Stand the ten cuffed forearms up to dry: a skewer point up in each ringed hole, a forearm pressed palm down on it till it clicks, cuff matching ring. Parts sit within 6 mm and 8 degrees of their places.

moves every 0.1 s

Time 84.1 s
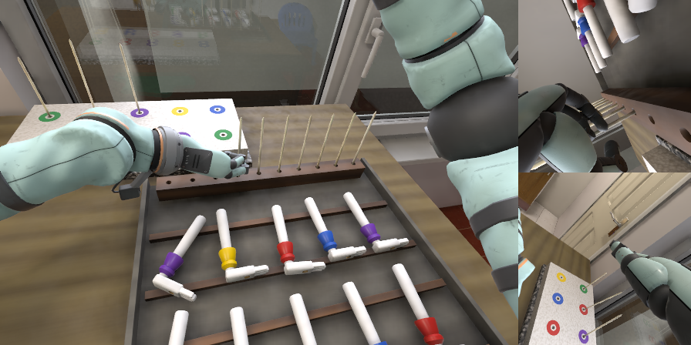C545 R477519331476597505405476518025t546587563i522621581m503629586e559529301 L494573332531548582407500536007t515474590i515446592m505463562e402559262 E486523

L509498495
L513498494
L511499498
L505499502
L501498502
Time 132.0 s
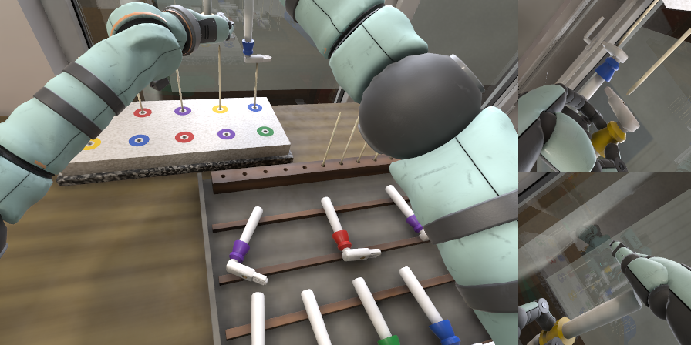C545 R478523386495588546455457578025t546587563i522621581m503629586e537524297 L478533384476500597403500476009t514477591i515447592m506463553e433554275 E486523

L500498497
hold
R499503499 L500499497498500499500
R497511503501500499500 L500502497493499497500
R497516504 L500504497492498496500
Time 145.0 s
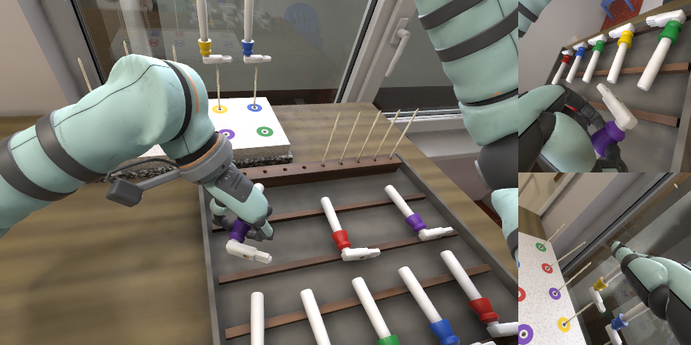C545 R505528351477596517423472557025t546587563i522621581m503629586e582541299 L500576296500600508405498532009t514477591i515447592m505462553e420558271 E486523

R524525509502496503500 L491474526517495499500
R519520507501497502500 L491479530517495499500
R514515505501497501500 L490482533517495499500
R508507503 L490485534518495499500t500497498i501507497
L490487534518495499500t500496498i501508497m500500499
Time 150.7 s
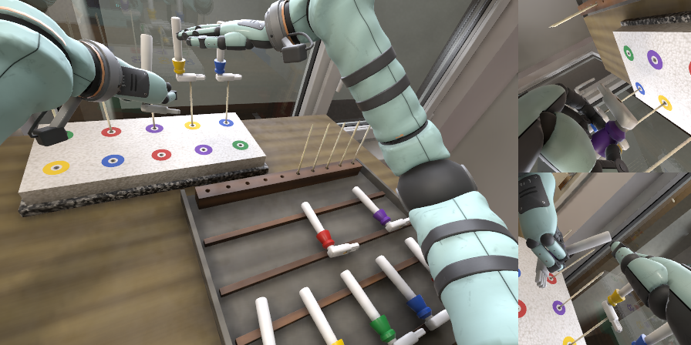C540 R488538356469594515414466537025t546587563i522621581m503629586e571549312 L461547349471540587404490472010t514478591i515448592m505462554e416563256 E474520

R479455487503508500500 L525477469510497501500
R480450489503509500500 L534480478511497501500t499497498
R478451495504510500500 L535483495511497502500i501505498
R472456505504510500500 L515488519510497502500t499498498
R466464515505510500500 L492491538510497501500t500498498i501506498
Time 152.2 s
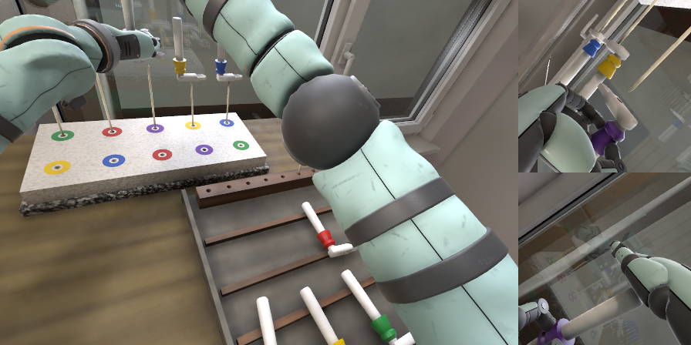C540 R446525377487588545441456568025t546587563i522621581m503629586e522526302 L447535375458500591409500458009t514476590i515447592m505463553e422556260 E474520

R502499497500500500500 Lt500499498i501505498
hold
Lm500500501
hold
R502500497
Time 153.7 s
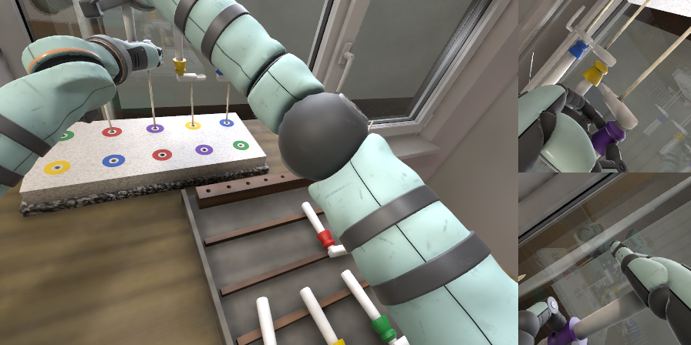C540 R445534379487588545441456568025t546587563i522621581m503629586e522531304 L447539375449502586414500449010t514477591i515448592m505463554e427562261 E474520

R501510498 L501505498t499497498i501506497
R502513500 L501506498t499496498i501507497m500500499
R501514500 L500507499i501508497
R501514500 L500506500t499495497i502509496
R502514500 L500506499t499494497i502510495
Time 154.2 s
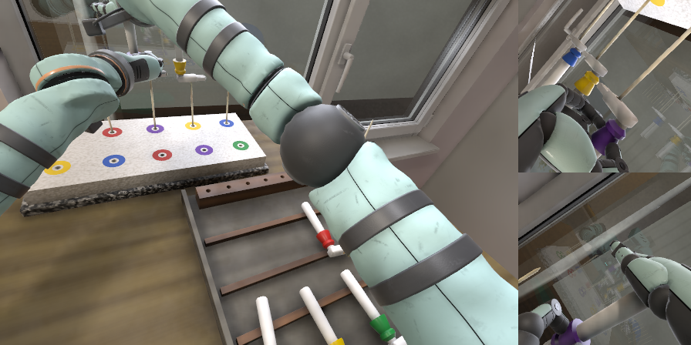C540 R445539378487588545441457568025t546587563i522621581m503629586e523534305 L447544375449502586414501449009t515477590i515447592m505463553e427565261 E474520

R502513501 L500505499
R501513502 L500502500
R501513503 L500499500
R501515504 L499498501
R501518505 L499499502
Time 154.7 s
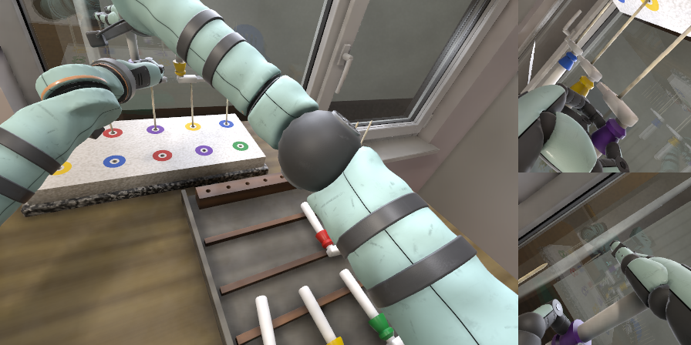C540 R444542380487588545441457568025t546587563i522621581m503629586e523537306 L446547376449501586414501449009t516476590i515447592m505463553e427566261 E474520

R501519506
hold
hold
hold
R503506504 L499498502
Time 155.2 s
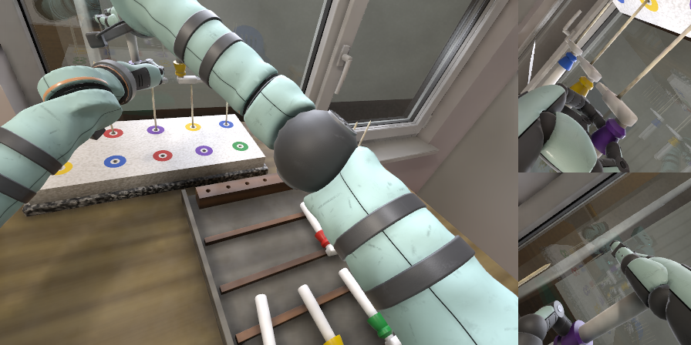C540 R444542380487589544441458569025t546587563i522621581m503629586e521536306 L446547377449501586414501449009t516476590i515447592m505463553e427566262 E474520

R505495501
R507484497e510494504 L499499500500500500500
R509473491 L498499497501499499500
R507468490 L499499494501500498500
R503471494 L499499494
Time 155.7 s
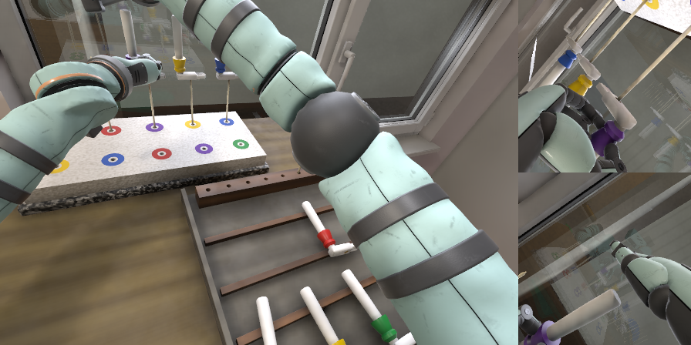C540 R447530376487588545441457568025t546587563i522621581m503629586e525531305 L446546375449501586414503449009t514476590i515447592m505463553e426567260 E474520

R501484497 L499500496500500499500t500496497i502508496
Lt499498499i501506498
Lt499499499i500505498
Li500506498
L500500498500499500500m500500501
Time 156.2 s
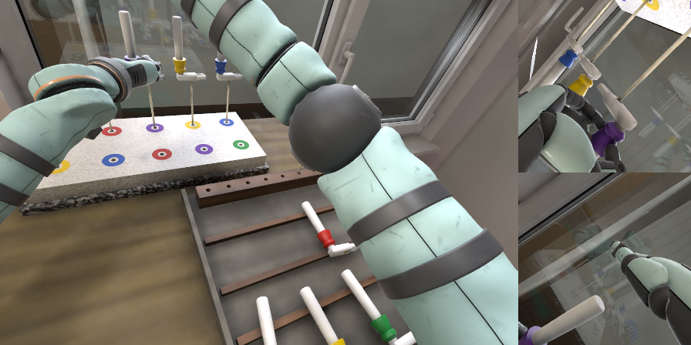C540 R447528377487588545441456568025t546587563i522621581m503629586e524528304 L446546374449502586414503449009t513477591i515447592m505463553e426567259 E474520

L500499498500495500500
L500499498500492499500t500498498
Lt500497498i501507497
L501499498500498500500t500496497i501508496m500500499
Lt500497498i501507497
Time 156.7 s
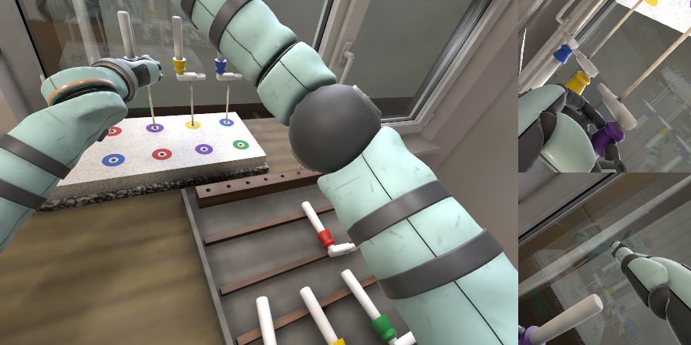C540 R447528377487588545441456568025t546587563i522621581m503629586e524528304 L445546374442503582419504442009t513477590i515447592m505463553e430569260 E474520

Lt500499499i501506498
hold
Lm500500501
L500499499
L501499499e493489501
Le485480500
Lt500497498i501506497e483475500
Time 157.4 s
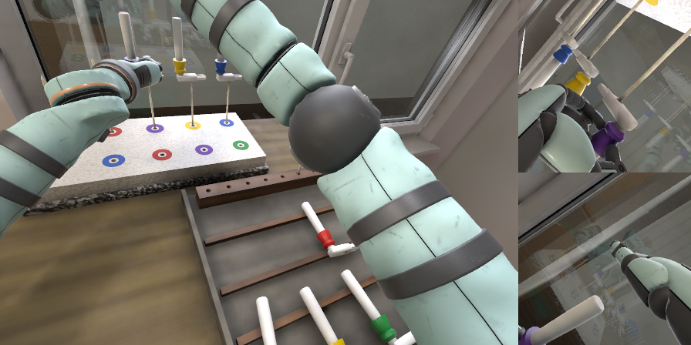C540 R447528377487588545441456568025t546587563i522621581m503629586e524529304 L446547374442502581419504442010t513478591i515448592m505463554e427566260 E474520

Lt500496498i501507497e484473500
Lm500500499e487473500
R501499498 Lt501495497i502508496e491472500
L500499499499501500500t501494497i502509496e494471500
Lt501493497i502510495e497471500
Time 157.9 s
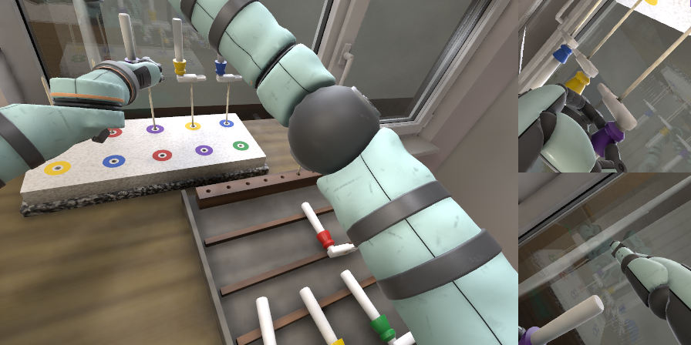C540 R447529377487588545441456568025t546587563i522621581m503629586e524529304 L445547375442502581419504442009t514477591i515448592m505463553e419551260 E474520

Lt500494497e500479501
hold
hold
Li501509496
Li502510495
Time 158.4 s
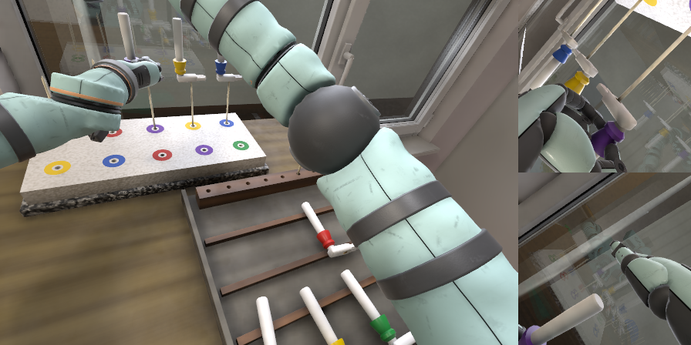C540 R447528377487588545441456568025t546587563i522621581m503629586e524529304 L445547375442503582418504442009t513477591i515448592m505463553e419545259 E474520

R503498496499499500500 Lt500495498i501507497
R509496488497496500500 Lt500498499i500503499
R517494478495493499500 Lt500501500i500499500
R525492469493489499500 L501499498t500502500
R531490463491487499500 L500499497t500503500i500499500
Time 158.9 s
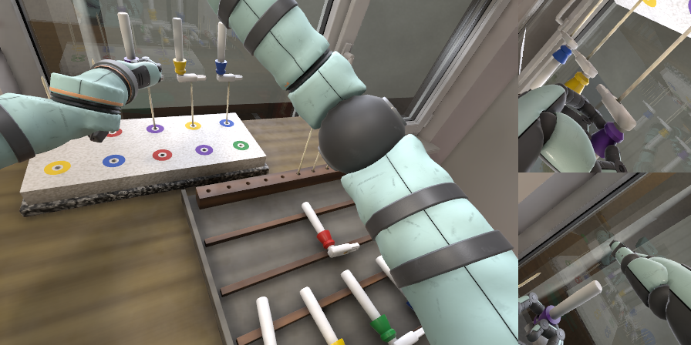C540 R455526366483592536432463564025t546587563i522621581m503629586e535531309 L445547374442503582418504442011t513478591i515446593m505463553e418545259 E474520

R533489460490485498500 L499499497t500503500i500498499
R532489460490485498500e532500506 L499498496t499506501i499493499m500500501
R529490462491486498500 L503498493t500505499i499493499m500501505
R525490466491488498500 L508498489t500501499m500500505
R520492474492490498500 L511498483t501499499m500500505
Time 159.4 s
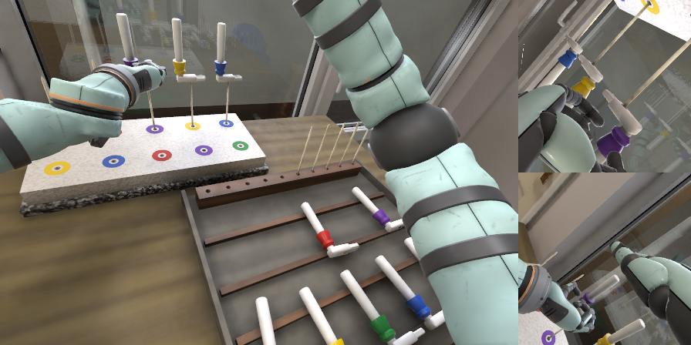C540 R470522346479596516417474550025t546587563i522621581m503629586e552532312 L447547371442503582418504442020t513483590i514439592m505463557e416546258 E474520

R515494481494493499500 L512500477499500499500m500500505
R508496488497496499500 L512506468494502497500
L509512462488504494500e477493486
L494512464486505493500m500500501e472486481
L478511472485506493500m500500501
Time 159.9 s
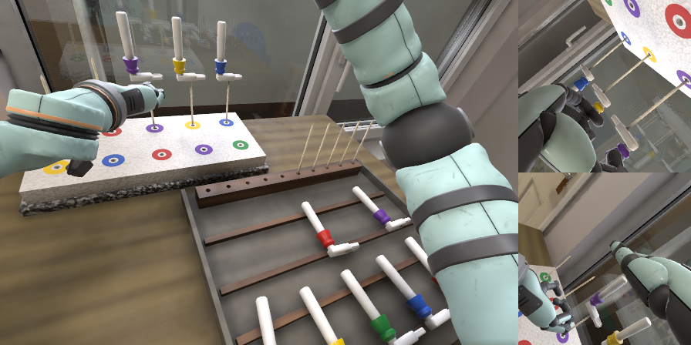C540 R474521342479597511415476546025t546587563i522621581m503629586e556531312 L449553354449521583415501447019t514483590i514438592m505463562e405543251 E474520

L469513494484506492500
L467516514484506492500
L473518522485506493500
L478516522487505494500e519484512
L483513517490503495500e517502513
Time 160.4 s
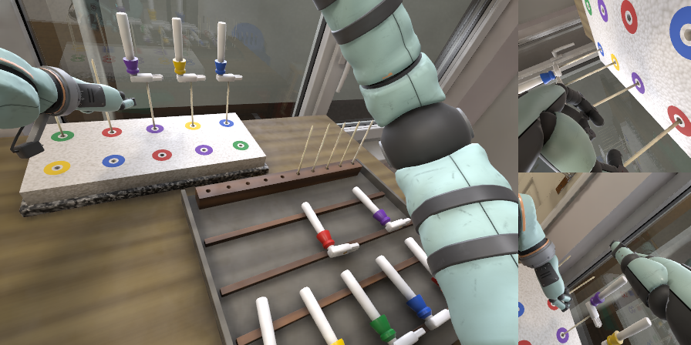C540 R473521343480597511415477546025t546587563i522621581m503629586e556531312 L435563361461548579410499456019t514482590i514438592m505463562e404532249 E474520

L489512510493502496500e512515513
L495509503496502497500e506515508
Le503508504
hold
hold
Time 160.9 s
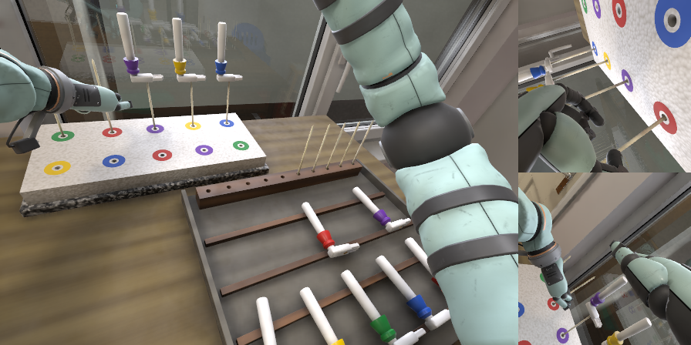C540 R473521342480597511414477546025t546587563i522621581m503629586e556531312 L432567364465555576409500458019t514482590i514438592m505463562e407535252 E474520

hold
hold
R499499499 L501499497
R499498499
hold
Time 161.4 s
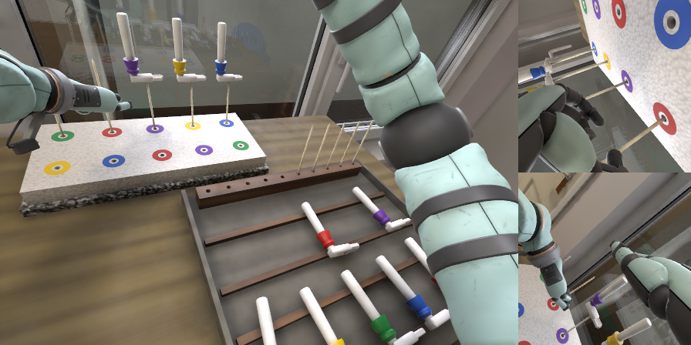C540 R473521343480597511414477546025t546587563i522621581m503629586e556531312 L432567364465555576409500458019t514482590i514438592m505463562e407535251 E474520

R500498499
hold
hold
L499500503t501495500i501505500
L496501509499500500500
L495502511i501505500
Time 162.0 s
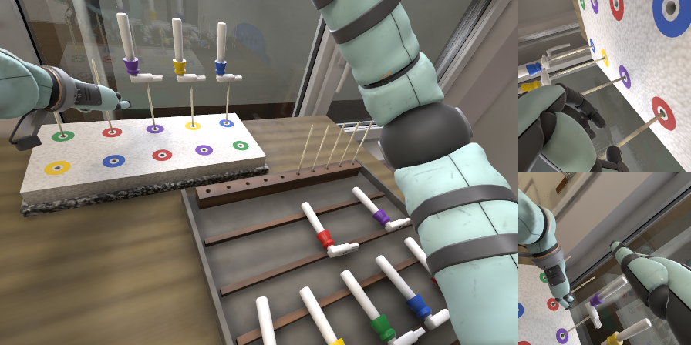C540 R473521343480597511414477546025t546587563i522621581m503629586e556531312 L431568367465555576409500458014t514479590i514442592m505463562e409538253 E474520

L495501510i500505500
L496501508t500499500
L497500505t500498500
L499499501t500497500
Lt500500499i501503499
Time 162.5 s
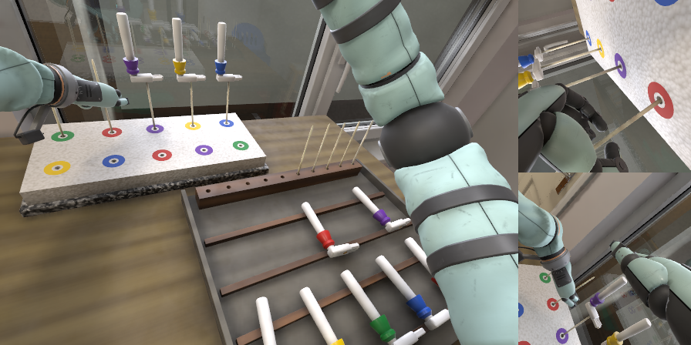C540 R473521343480597511414477546025t546587563i522621581m503629586e556531312 L429569371465555576409500458007t515476590i515448591m505463562e414542257 E474520

Lt500499500i500501500
Li500502499
Lt500495499i500504498m500500498
Lt500499500i500499500m501500500
Lm500500501
L500497497m500500501
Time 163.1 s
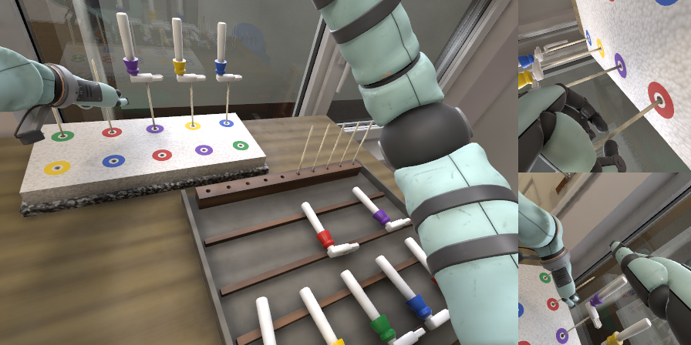C540 R473521343480597511414477546025t546587563i522621581m503629586e556531312 L429569371465555576409500458006t514474590i515447591m505463562e414542257 E474520

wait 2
L501498497
hold
Lt500495500i500504500
hold
Li500505500
Lt500497500i500505500
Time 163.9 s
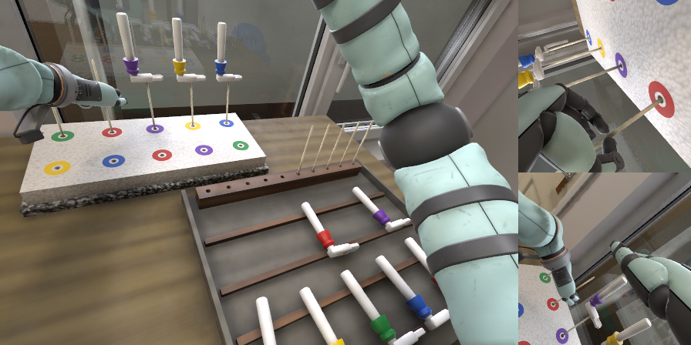C540 R473521343480597511414477546025t546587563i522621581m503629586e556531312 L429568371465555576409500458000t514470590i515451591m505463562e414542257 E474520

Li500505500
Lt500498500i500505500
Lt500497500
Lt500500499i500501499
Lt501498498i501503498m500500498
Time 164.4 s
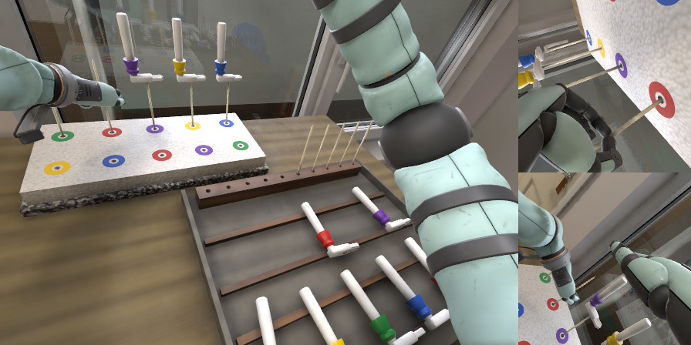C540 R473521343480597511415477546025t546587563i522621581m503629586e556531312 L429568371465555576409500458000t514468591i516455592m505464562e414542257 E474520

Lm500500497
Lt501497499i501504498
Lt500497499m500500497
hold
Lm500500497
hold
Lm500500497
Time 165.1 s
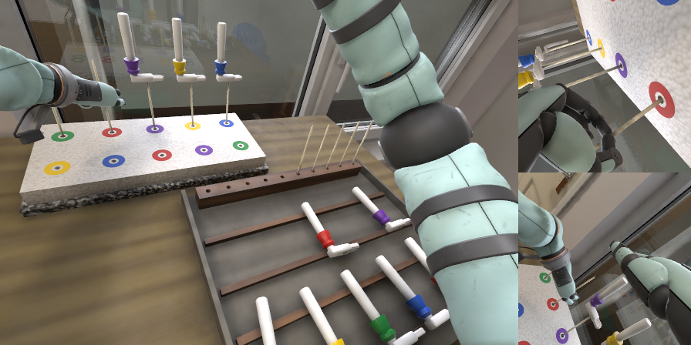C540 R473521343480597511414477546025t546587563i522621581m503629586e556531312 L429568371465555576409500458000t515467590i516456592m505463557e414542257 E474520

hold
L501498496502500501500
L502498494505499503500
L504498493508499506500
L505498492510500507500
